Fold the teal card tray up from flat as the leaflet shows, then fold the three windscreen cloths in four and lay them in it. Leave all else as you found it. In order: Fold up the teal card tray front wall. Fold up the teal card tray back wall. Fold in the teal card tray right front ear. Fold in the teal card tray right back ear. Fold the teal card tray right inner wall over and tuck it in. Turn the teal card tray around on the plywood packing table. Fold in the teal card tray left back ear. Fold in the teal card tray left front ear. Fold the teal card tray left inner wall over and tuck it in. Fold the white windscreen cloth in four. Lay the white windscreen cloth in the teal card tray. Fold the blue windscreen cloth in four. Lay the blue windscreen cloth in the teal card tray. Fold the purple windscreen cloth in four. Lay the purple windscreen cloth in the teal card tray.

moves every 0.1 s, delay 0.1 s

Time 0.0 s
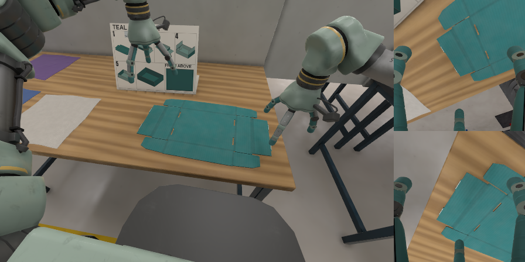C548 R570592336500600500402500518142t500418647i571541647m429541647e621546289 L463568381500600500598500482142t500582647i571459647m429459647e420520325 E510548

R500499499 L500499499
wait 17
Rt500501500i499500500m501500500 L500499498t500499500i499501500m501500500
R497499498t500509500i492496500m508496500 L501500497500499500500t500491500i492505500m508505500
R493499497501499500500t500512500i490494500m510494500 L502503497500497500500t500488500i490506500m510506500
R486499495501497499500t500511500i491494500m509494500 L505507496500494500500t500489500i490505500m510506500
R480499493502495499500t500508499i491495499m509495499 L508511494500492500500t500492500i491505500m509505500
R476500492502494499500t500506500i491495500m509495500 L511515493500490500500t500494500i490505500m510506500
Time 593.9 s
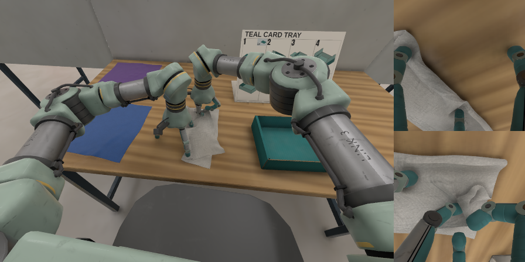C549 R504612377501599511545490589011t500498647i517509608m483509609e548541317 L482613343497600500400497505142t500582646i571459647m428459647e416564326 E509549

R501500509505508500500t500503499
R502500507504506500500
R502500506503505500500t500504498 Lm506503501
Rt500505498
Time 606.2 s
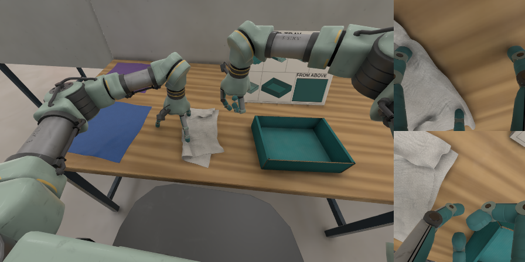C549 R530594365501599511599500486010t500499647i517510609m483509609e581527311 L480613359495600500400495499142t500582646i570459647m430459646e420561328 E509549

Rt500451509i529517537m471517537 Li498501501
Rt500434501i543525533m457525533
Rt500442493i545526517m455526517
Rt500463491
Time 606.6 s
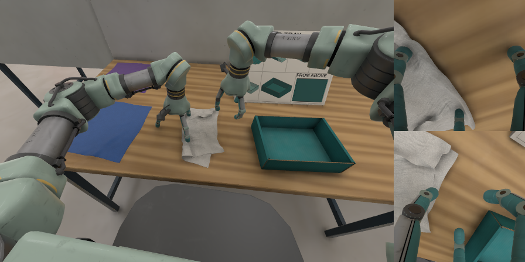C549 R530594365501599511599500487115t500434652i556533648m443532648e581527311 L480613359495600500400495499142t500582646i570459647m430459647e420561328 E509549

Ri515508498m486509498 Lm507505503
Ri505503499
hold
R500499498t500509500i492496500m507496500 L499505497i499501500
R500499497500501500500t500513500i489494500m510494500 L499503497
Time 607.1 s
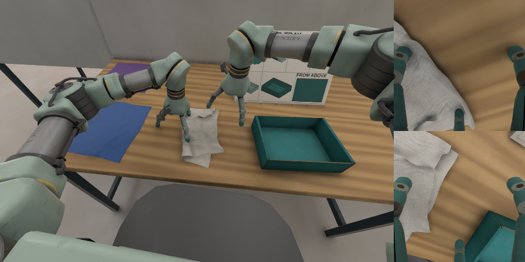C549 R530594365501599511599500487142t500418647i571541647m430541647e581527311 L480613359495600500400495499142t500582646i570459647m430459647e420561328 E509549

R499499494499502500500t500512500i490494500m510494500 L499499497
R498499491499504501500t500508499i491495499m509494499 L499493497
R498499488498506501500t500506500i490494500m509494500 L499487497m506505503
R498498487498507501500t500505500i490494500m510494500 L499483497m505504502
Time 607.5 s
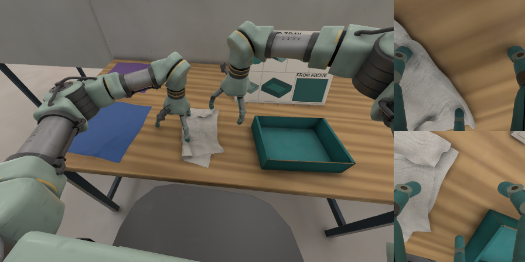C549 R530594363501600510599500484116t500433647i557533647m443533647e582526310 L479612358494600499400494499142t500582646i570460647m432461648e420559328 E509549

R498498486498508501500t500505500i490494500m511494500 L500482498499501501500i501500500
R497499486498508501500t500507500i490494500m510494500e502504500 L500484499499503501500i501499500m496497498
R497500486498508501500t500508500i490494500m510494500e502507501 L500488500499506500500m494496497
R497500487498507501500t500509500i490494500m510494500 L501491501499509500500m494496497
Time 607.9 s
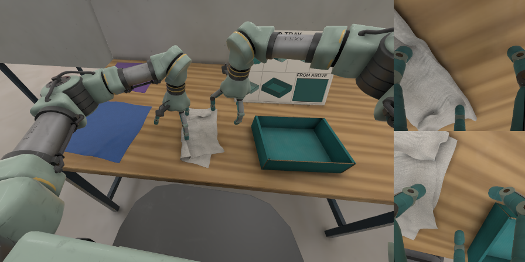C549 R529594359501600508597501477093t500440647i545526647m455526647e583527310 L479607358493600498400493500142t500582646i571459647m434463649e420556328 E509549

R498500488499507500500t500509500i490494500m510494500 L501493502499512500500
R497499488499506500500t500509500i490494500m510494500 L501494504499514500500
R497500488499506500500t500508500i490494500m511494500 L501495505499515501500
R497500489499506500500t500511500i491495500m509495500 L502495507499516501500m500499500
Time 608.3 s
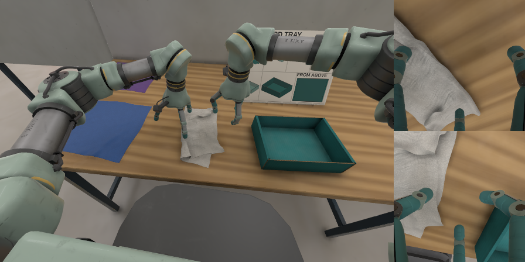C549 R528594356501600506595501470068t500451647i533519647m466519647e584527310 L479605359493600498401493512142t500582646i571459647m429460646e421553329 E509549

R497500490499506501500t500512500i495497500m505497500 L502496508499516501500
R497500490499506501500t500512500i496498500m503498500 L503496510499515500500
R497500490499506501500t500503500m502499500 L502496511499515500500
R497500490499506500500t500505498i491495497m509495497 L503496512499515500500
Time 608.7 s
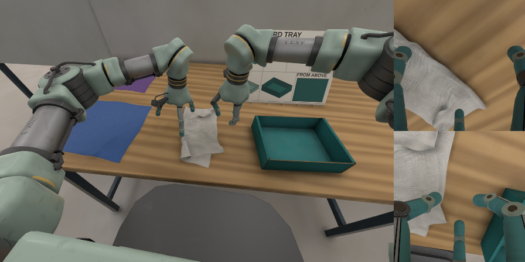C549 R528594353501600505593501464048t500465647i526515647m473515647e585527310 L480605361492600498404493528142t500582646i571459647m429459646e423551330 E509549

R497500490499506500500t500504500i499500500m501500500 L503496512500516500500
R497500490499506500500t500507499i494496498m506497498 L503497513500516500500
R496500490499506501500t500513496i488493494m513493494 L503497514500516500500
R496500491498506501500t500501500i501500500m499500500 L503497514499515501500
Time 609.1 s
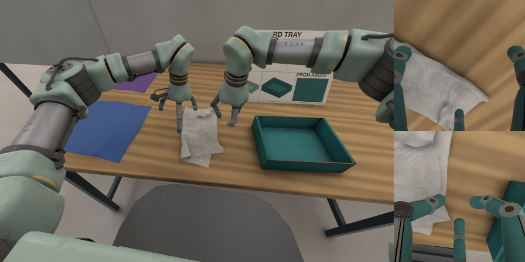C549 R527595350501600504591501458037t500470646i521512645m479513645e585528310 L481604365491600498410493544142t500582646i571459647m429459646e426549330 E509549

R496500491498506501500i507504502m493504502 L503497515499515501500
R496500491499507500500i510506504 L504497515499515501500
R496501490499506500500t500498501 L504497515499515500500
R496501490499506500500m498501501 L504497515499515500500
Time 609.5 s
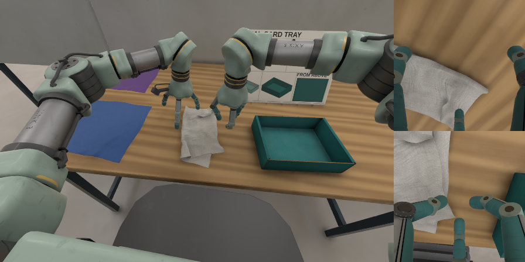C549 R525595348501600502588501452041t500471646i524514646m476514646e585528310 L482603370490600498418493557142t500582646i571459647m429459646e430546331 E509549

R496501490499506500500 L504498515499515500500
R496501491499506501500 L504498515499516500500
R496501491499506501500 L503498514499516500500
R496501490499506501500 L503498513500516501500
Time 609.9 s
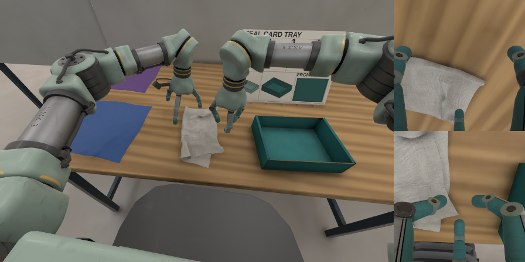C549 R524596345500600501585500447043t500470646i525515646m474515647e585529310 L483603375490600499429494570142t500582646i571459647m429459646e434545332 E509549

R495502489499506500500 L504498513500515501500
R494504489499506500500 L506499513500515501500
R494506488500506500500 L508500513500515502500
R493509487500506500500 L510502513500515502500
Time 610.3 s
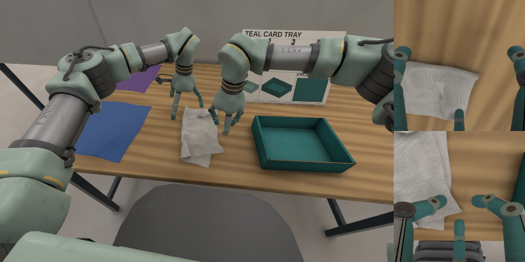C549 R523597342500600500581500441043t500470646i525515646m474515647e584530310 L484603380489599500441494580142t500582646i571459647m429459646e439544332 E509549

R493512487500506500500 L511504512500515502500
R493514488500506500500 L511505511500515502500
R495515491500505500500 L509507508500514502500
R497515494 L506508505500511501500
